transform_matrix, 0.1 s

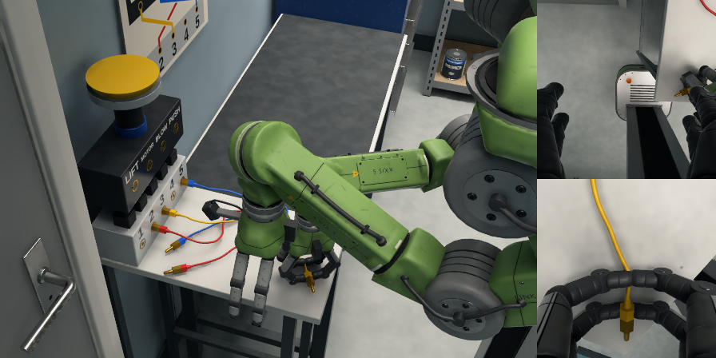R 322 -25 -1, 0 0 -100, -85 -53 0, 0, tips 19 0 128, 18 10 129, -18 11 128, -18 -11 130. L 357 152 187, 0 0 -100, 0 -100 0, 126, tips 18 74 147, 18 -74 147, -18 -74 147, -18 74 147. Base. Camera 185 722 932, 21 -71 -67, -95 -30 3
right matrix: 0.530 -0.848 0.002 0.322 -0.848 -0.530 -0.002 -0.025 0.003 0.000 -1.000 -0.001; gripper: 0.000; thumb: 0.019 0.000 0.128; index: 0.018 0.010 0.129; middle: -0.018 0.011 0.128; ring: -0.018 -0.011 0.130
left matrix: 1.000 0.000 -0.001 0.357 0.000 -1.000 -0.001 0.152 -0.001 0.001 -1.000 0.187; gripper: 0.126; thumb: 0.018 0.074 0.147; index: 0.018 -0.074 0.147; middle: -0.018 -0.074 0.147; ring: -0.018 0.074 0.147
base: 0.000 0.000 0.000

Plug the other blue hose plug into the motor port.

right matrix: 0.531 -0.848 0.002 0.322 -0.848 -0.531 -0.002 -0.024 0.003 0.000 -1.000 -0.001; thumb: 0.019 -0.009 0.129; index: 0.018 0.008 0.126; middle: -0.018 0.009 0.127; ring: -0.018 -0.009 0.126
left matrix: 1.000 0.000 -0.002 0.357 0.000 -1.000 -0.001 0.152 -0.002 0.001 -1.000 0.187
